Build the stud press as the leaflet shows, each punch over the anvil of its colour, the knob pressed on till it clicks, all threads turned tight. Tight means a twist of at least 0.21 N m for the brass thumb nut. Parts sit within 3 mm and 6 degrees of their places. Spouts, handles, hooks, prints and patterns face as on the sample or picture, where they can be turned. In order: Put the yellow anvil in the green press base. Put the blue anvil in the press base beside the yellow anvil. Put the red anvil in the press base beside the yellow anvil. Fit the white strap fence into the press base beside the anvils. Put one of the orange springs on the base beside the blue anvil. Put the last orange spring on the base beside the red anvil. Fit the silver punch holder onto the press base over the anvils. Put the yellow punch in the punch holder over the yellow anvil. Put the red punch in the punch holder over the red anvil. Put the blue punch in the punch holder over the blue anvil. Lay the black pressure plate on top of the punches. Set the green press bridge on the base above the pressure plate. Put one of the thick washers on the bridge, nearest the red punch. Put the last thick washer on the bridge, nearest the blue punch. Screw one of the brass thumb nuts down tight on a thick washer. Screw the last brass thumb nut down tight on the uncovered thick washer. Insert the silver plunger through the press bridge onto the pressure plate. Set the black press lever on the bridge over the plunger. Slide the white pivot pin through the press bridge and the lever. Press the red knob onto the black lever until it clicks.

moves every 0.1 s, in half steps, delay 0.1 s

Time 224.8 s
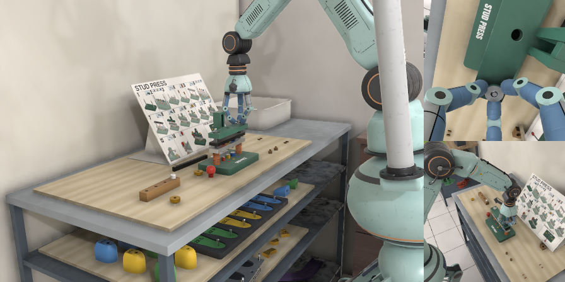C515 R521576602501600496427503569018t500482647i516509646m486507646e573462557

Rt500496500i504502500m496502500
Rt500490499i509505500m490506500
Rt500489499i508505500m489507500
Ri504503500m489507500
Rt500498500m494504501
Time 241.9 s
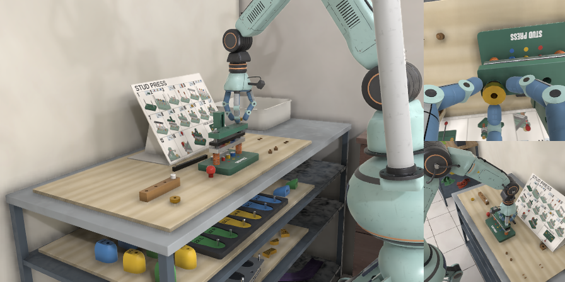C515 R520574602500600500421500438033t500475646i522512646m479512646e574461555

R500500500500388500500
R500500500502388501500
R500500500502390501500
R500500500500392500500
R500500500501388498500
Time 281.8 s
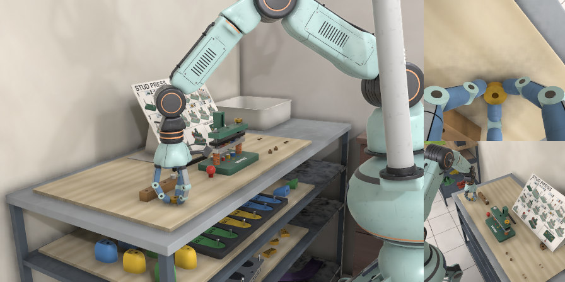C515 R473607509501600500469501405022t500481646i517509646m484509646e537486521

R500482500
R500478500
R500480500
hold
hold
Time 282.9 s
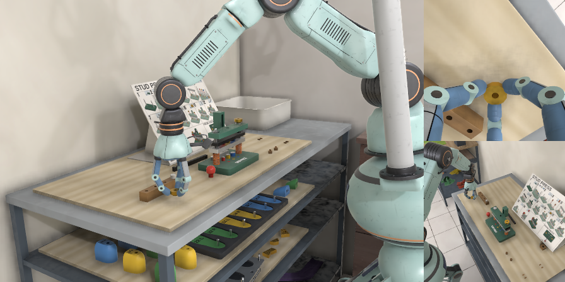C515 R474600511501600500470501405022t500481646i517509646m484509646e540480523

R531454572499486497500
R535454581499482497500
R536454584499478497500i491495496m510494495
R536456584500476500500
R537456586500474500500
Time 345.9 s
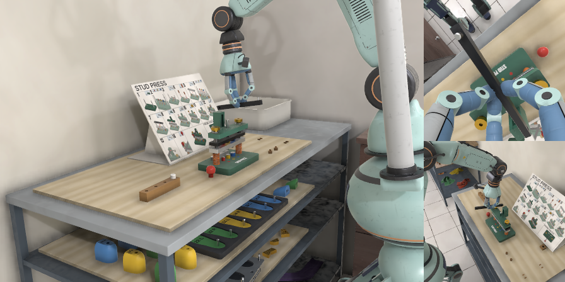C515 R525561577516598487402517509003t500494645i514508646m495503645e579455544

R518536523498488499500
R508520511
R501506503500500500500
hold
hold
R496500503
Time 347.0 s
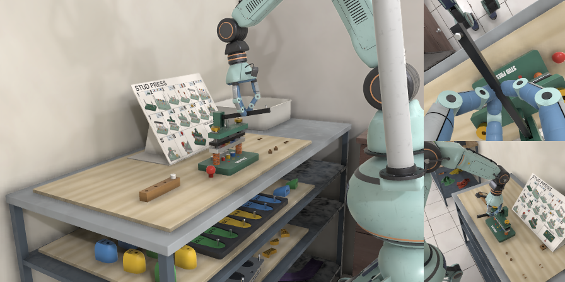C515 R525565579516598487402517506003t500494645i514508646m495503645e577456547

hold
hold
hold
R496500503
R495500504501500498500
R495500504
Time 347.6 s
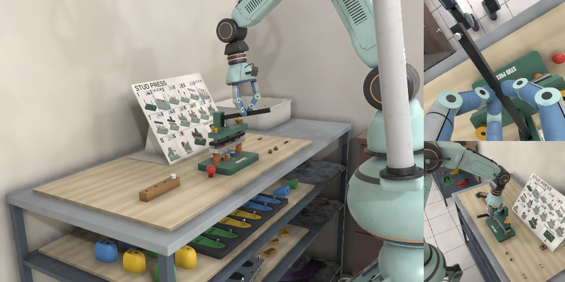C515 R525566580517598486402518505003t500494645i514508646m495503645e576457547

R494500504
hold
hold
hold
R496502503501500503500
R490504506504500506500
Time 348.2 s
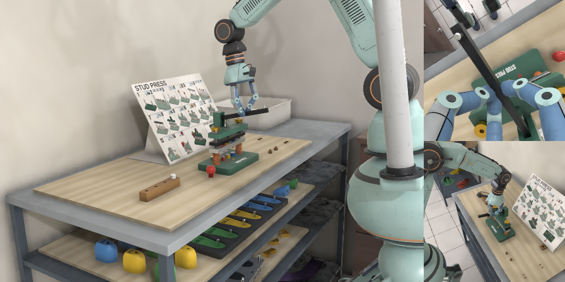C515 R524566581517598487402517505003t500494645i514508646m495503645e575458548

R493508505506500510500
R496510503509500514500
R497510501511500514500
R496508503511500514500
R496508503508500515500
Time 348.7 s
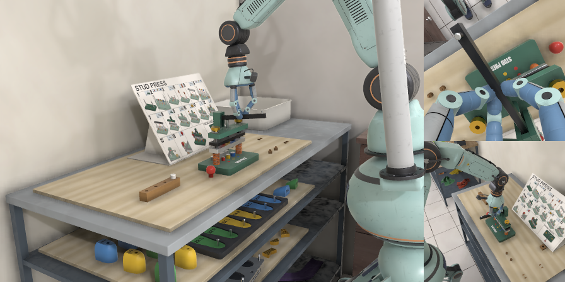C515 R522569582505600495400505506003t500494645i514508646m495503645e579455546

R496508503509500514500
R499502502505500507500
R500500500503500504500
hold
hold
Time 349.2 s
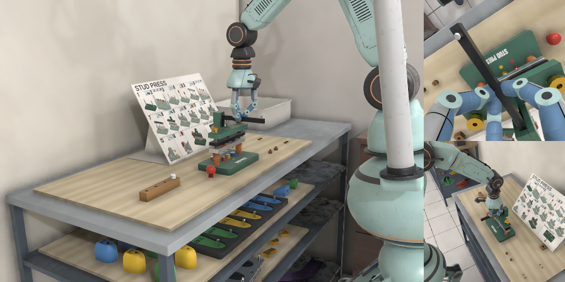C515 R521570582498600499400498506003t500494645i514508646m495503645e581454544

Rt500506495i486492491m511494491
Rt500488502i507504499m492505502
Rm491505502
Ri506505499m491507503
R500500500i509506501m492506502
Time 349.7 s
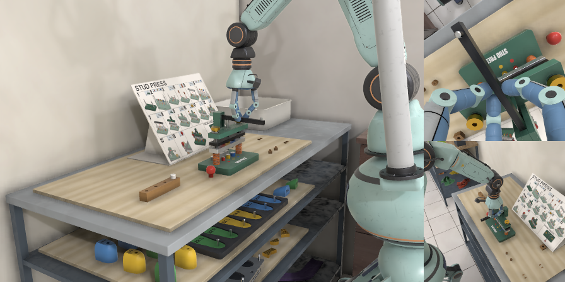C515 R521570582498600499400498506018t500484646i519511644m489506646e581454544

Ri506503501m497503500
Ri503501502m499500500
hold
Rm501499500
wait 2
R500482500t500496500i494496500m497502500
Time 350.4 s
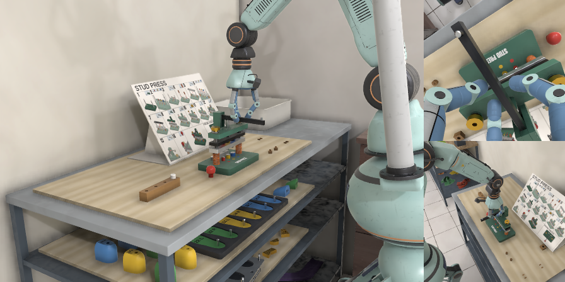C515 R521570582498600499400498506026t500482647i525514646m485509647e581454544

R496466495
R481462481500502500500i495497500
R459468466501504498500
R437486447499506497500
R423504436498508499500
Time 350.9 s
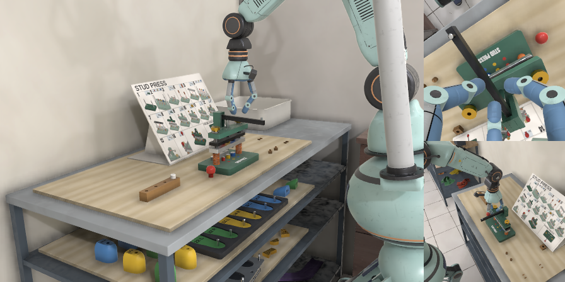C515 R513562575499600500400499509027t500478647i519511646m482511647e580454542

R420518432498510499500
R420526432498512499500
R422532433500512500500
R424538434500512500500
R425544437500512500500
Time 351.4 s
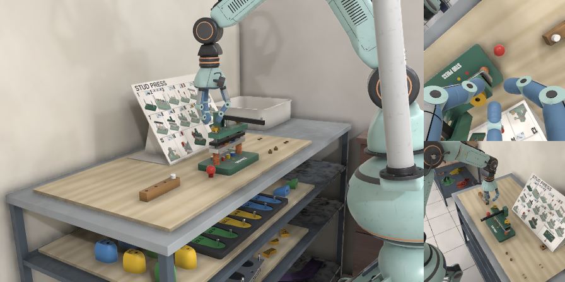C515 R491570557501600500402501519027t500478647i519511646m482511647e564462540

R428550438500512500500
R433556443499510502500
R436566445499510502500
R446574452499510502500
R457576462501508503500
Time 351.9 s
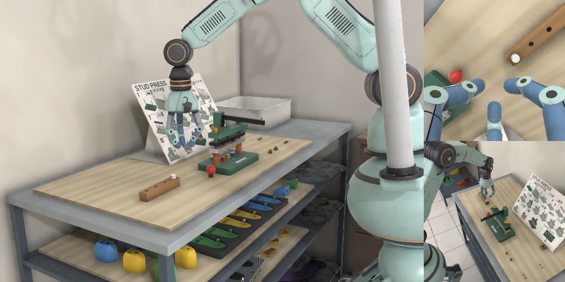C515 R474584543502600500404502529027t500478647i519511646m482511647e546476536

R474564480
R488548492499502502500
R496526498
R500508500
hold
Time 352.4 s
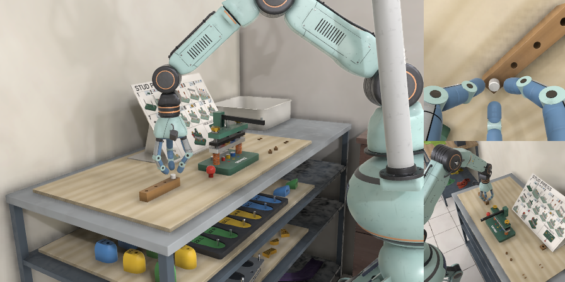C515 R469597538501600500405501532027t500478647i519511646m482511647e540483535

hold
R500508500
R500516500
R501520498
R501516498
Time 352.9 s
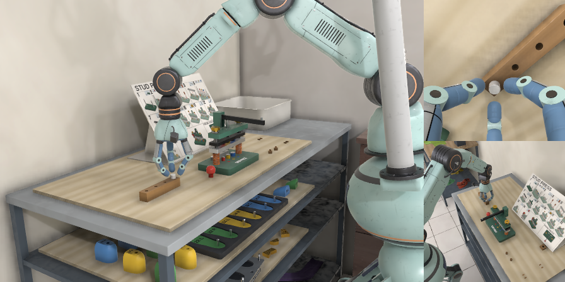C515 R470599538501600500405501532027t500478647i519511646m482511647e539484535

R500508500
hold
hold
R500502500t500506500i496498500m505497500
hold
Rt500506499i496498500m501499499
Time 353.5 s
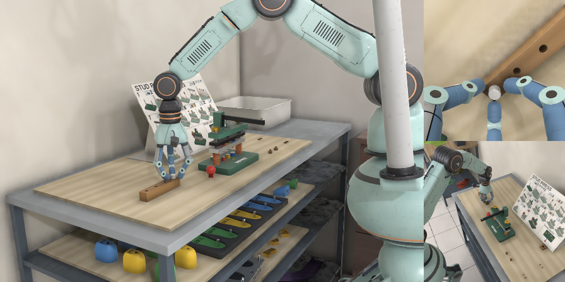C515 R470601538501600500405500532024t500481647i518510647m482510647e538484535

Rt500506500i496498500m500500499
Rt500505500i496498500
Rt500505500i496498500
R502500501t500501500i496497500
R502486501t500504498i497498498m504498498
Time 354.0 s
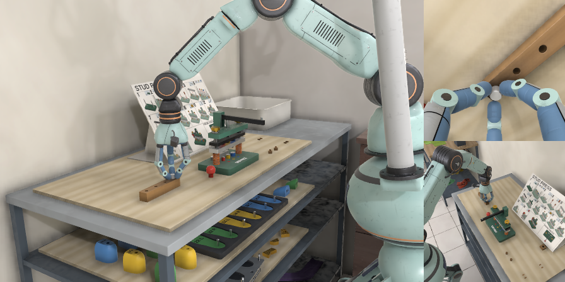C515 R470601538501600500405500532016t500488647i513508647m482510647e539484535

R499470502t500507496i493496496m508495496
R500464500i493496495m509495496
R500468500t500505498
R498480499t500504498i495497497m505497498
Rt500500502i501500503m498501503
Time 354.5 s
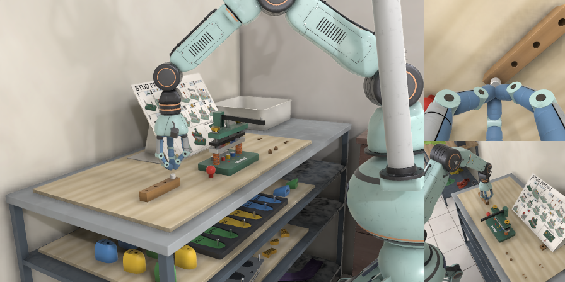C515 R470593538501600500405500532000t500494644i507505644m491505643e541481534

R500500500m498501504
Rt500501502i500499502
Rt500503500i497498500m502499501
Rt500503500i496497500m504498500
Ri496497500m505497500
hold
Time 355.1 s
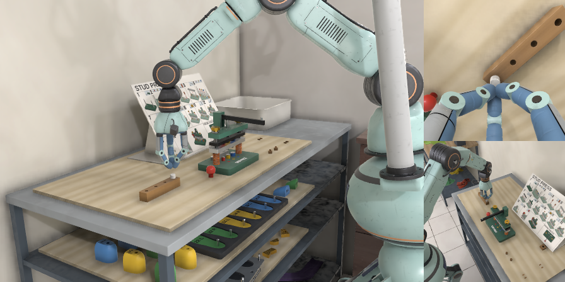C515 R470593538501600500405501532000t500494648i507505648m492505648e541481534

Rm505497499
Rt500505497i494496496m505497497
Rt500506497i493495496m505497496
R500506500t500501498i497498497m502499497
R500514500t500492499i505502499m495503499
R500516500t500486499i511506499m490506500
R500514500502500501500t500487500i511506500m490506501
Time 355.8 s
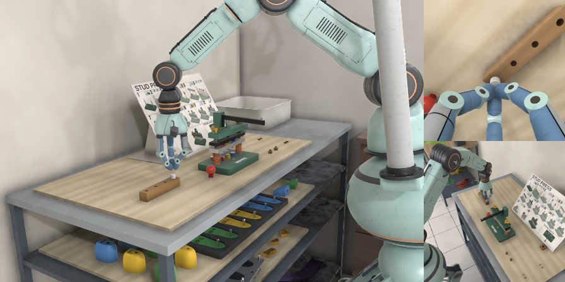C515 R470596538501600500405501532009t500487646i510506646m489506646e540482535

R500510500i509505500
hold
hold
hold
R499508502
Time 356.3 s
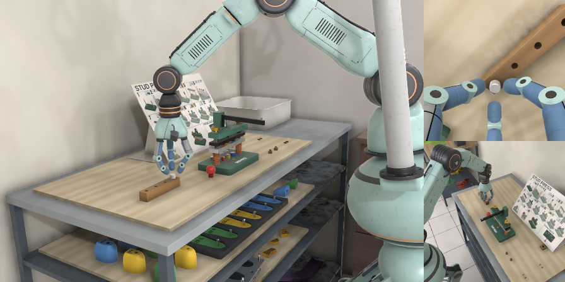C515 R470597538500600501405500532026t500479647i518511646m482511647e540482534

R498516504
R499520502
R500518500
hold
R500502500
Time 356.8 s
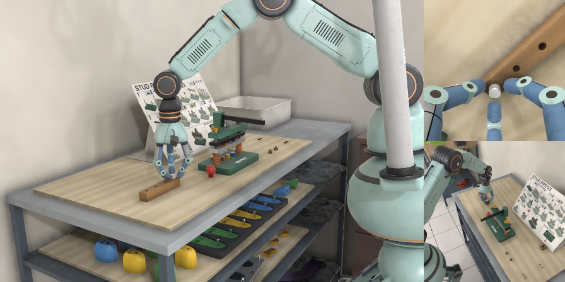C515 R469601539500600501405500532026t500479647i518511646m482511647e538484535

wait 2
R500502500t500505500i496498500m505497499
hold
Rt500505500i496498500m505497500
Rt500505500i496497500m500499500
Rt500505500i496497500m499500500
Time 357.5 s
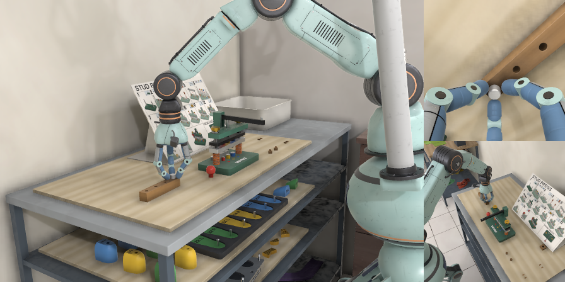C515 R469601539500600501405500532017t500485647i515509646m485509647e538484535

Rt500505500i496497500m499500500
R500500500t500501500i500499500m501499500
R499486502t500505497i494496497m508496497
R499470502t500506496i493496496m509495496
R500462500t500507496i491495495m510495495
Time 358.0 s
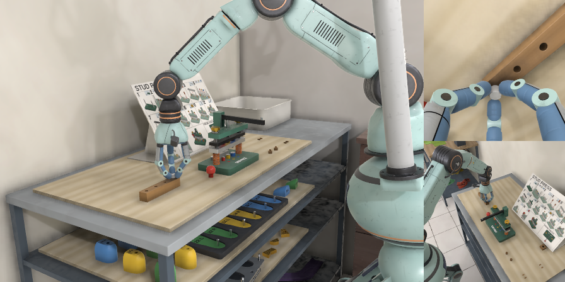C515 R469599539500600501405500532012t500488646i512507646m486508646e540483535

R500468500t500507497i491495495m510494495
R500480500t500508497i490494495m511494495
Ri489494494m511493494
Rt500508496
hold
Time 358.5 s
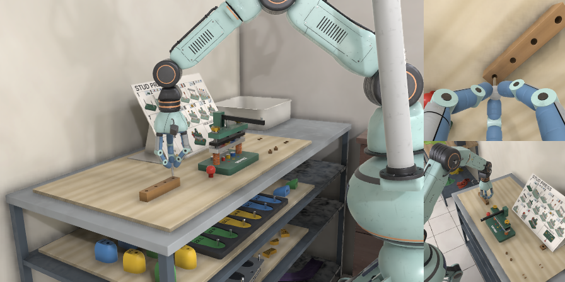C515 R469593539500600501405500532010t500489646i512506646m487507646e541480535

R501498503
R505482507
R510462516497500496500
R521444533490504488500
R529434549482508482500
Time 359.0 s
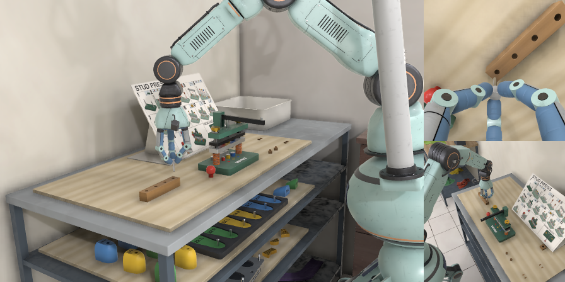C515 R472586543504600498406505533010t500489646i511506646m487507646e544478537

R534434560472510479500t500508496i488494494m513494493
R540434568466510478500t500510495i487493492m514493492
R542438571460510482500t500511494i485492491m516492491
R544442572454512485500m516491491
R544446572450514492500t500511494m516491490
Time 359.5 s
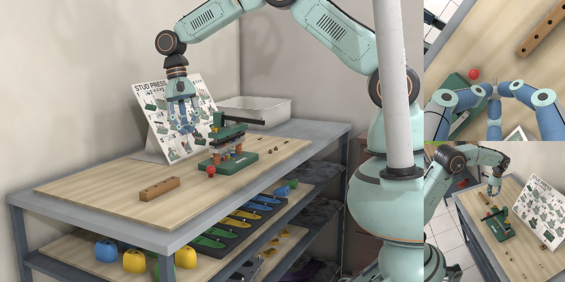C515 R482569558518593468411529536010t500490646i511506646m487507646e548479552

R544452572450516501500
R547458571450516510500
R547464567452516516500
R545466566455518522500
R545472566460520529500
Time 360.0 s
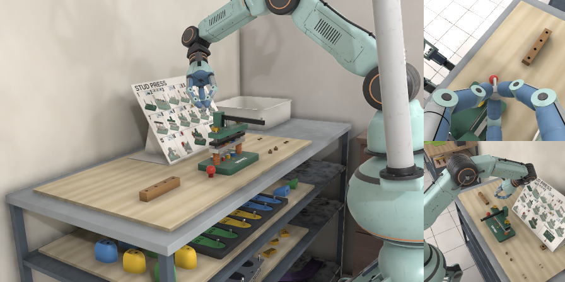C515 R494556576503570428413538533009t500490646i511506646m487507646e557482570

R547478567465522534500
R546482564468522535500
R546492564474524538500
R548506565477526540500
R545528561483526543500t500509495i487493492m514493492
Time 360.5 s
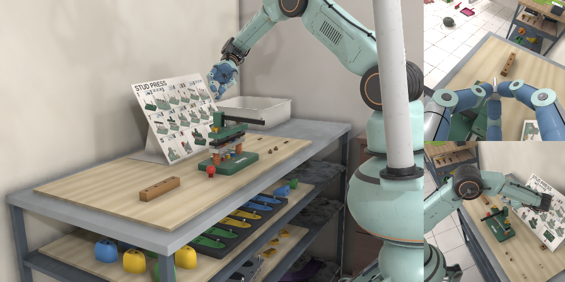C515 R506551593466540415412518543009t500490646i511506646m487507646e570483583

R539552551487526543500t500507497i489495494m512494494
R526572533492526538500
R512580515494522533500
R505568503498514521500
R501548498
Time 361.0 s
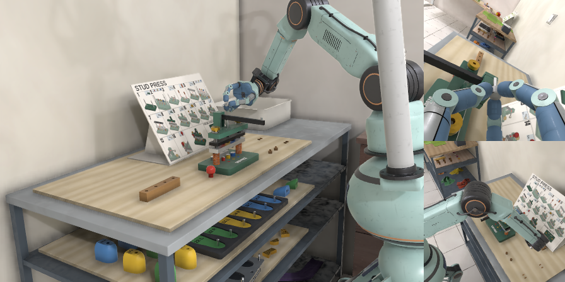C515 R513568603437514424422492563010t500489646i511506646m487507646e574495595

R499524497
hold
hold
hold
R499500497
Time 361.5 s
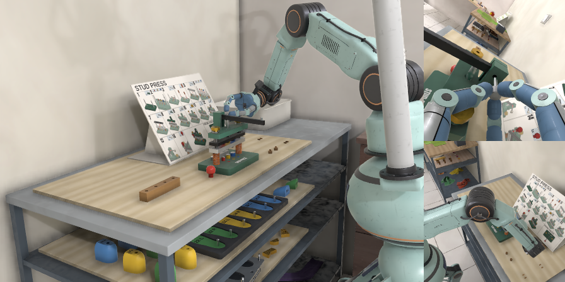C515 R513571603437514424423491563010t500489646i511506646m487507646e574497596

R497502496
hold
hold
hold
R497500496
R496500494
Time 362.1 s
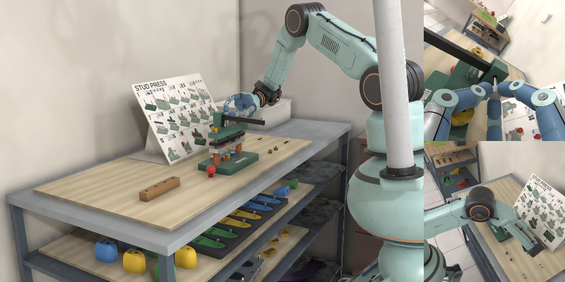C515 R512571602437514424423491563010t500489646i511506646m487507646e573496596

R494500490
R491500486
R489500483
R489500483
R492500485
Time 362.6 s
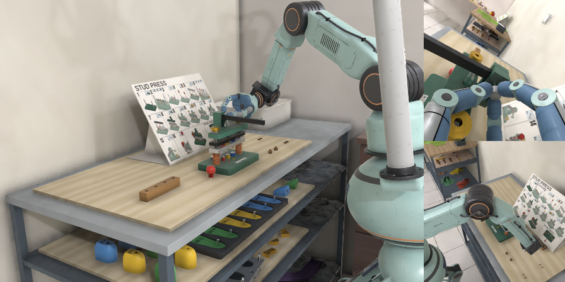C515 R510571598437514424423491563010t500489646i511506646m487507646e572495594

R493500487
hold
hold
Ri489495495
Rm512493493
Rt500506497i492497496m509495495
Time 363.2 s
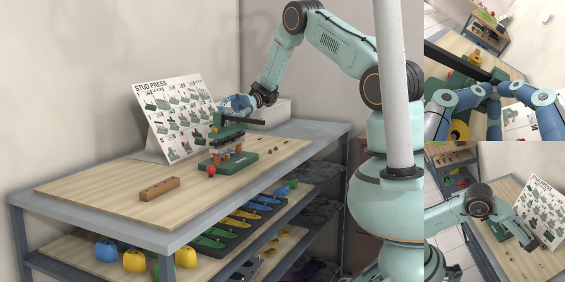C515 R509571597437514424423491563010t500489646i511506646m487507646e571495593

Rt500502499i497499499m503498499
Rt500499500i501500500m499501500
Rt500497500i503502500m498502500
Rt500495500i505503500m496503500
Rt500484499i513508500m489507499
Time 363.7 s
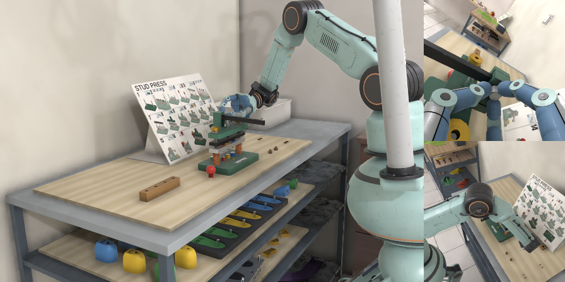C515 R509571597437514424423491563015t500486647i513507645m484509647e571495593

Rt500487500i515509501m490506500
Rm495503500
Ri503502501
Ri498499500
hold
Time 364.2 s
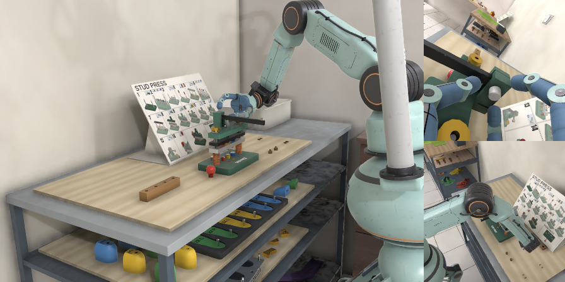C515 R509571597437514424423491563040t500473647i525515647m477513646e571495593

hold
R509498514
R515490523
R512466515503496495500
R505440498505490487500
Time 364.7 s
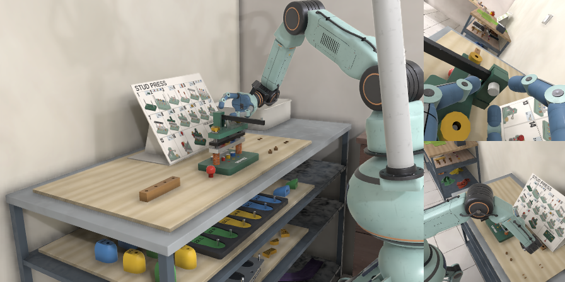C515 R511568600438516423422492562038t500473647i524514646m477513646e573493593

R495422475511480474500
R486418457517474466500
R479428444521472464500
R474442437525470464500
R472456432531470466500
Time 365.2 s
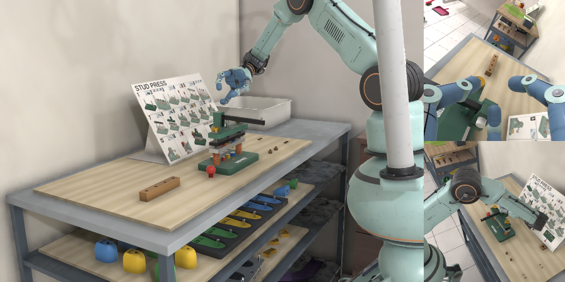C515 R508549588466545417410509542038t500473647i524514646m477513646e570476577

R471472429533470470500
R470490426536470474500
R470510426539470477500
R474530433540470483500
R476546441544470489500
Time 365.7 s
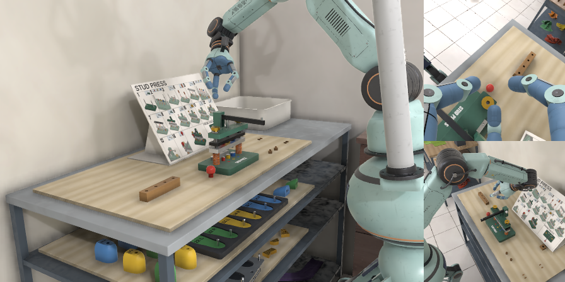C515 R501550569502575434404521521038t500473647i524514646m477513646e564469560

R481558450546470494500
R486568457546472499500
R489578465544470507500
R490584472541470512500
R494588477539470516500
